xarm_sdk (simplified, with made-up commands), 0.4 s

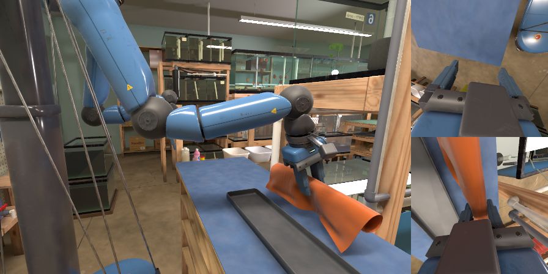R 605 -346 95, 34 0 -94, 94 0 34, 35. L 382 206 102, 31 -3 -95, -95 8 -31, 94. Base. Camera 209 -726 314, 28 94 -19, 96 -28 0
right.set_servo_cartesian([605.3, -345.7, 95.5, 160.2, -0.3, 89.8])
right.set_gripper_position(314)
left.set_servo_cartesian([382.0, 205.6, 102.3, -162.1, 0.0, -95.1])
left.set_gripper_position(849)
base.move(0.0, 0.0, 0.0)

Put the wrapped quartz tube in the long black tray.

right.set_servo_cartesian([604.2, -367.0, 88.2, 160.2, -0.1, 89.7])
right.set_gripper_position(275)
left.set_servo_cartesian([382.0, 205.8, 102.3, -162.1, 0.0, -95.1])
left.set_gripper_position(850)
base.move(-0.1, 0.0, 0.0)
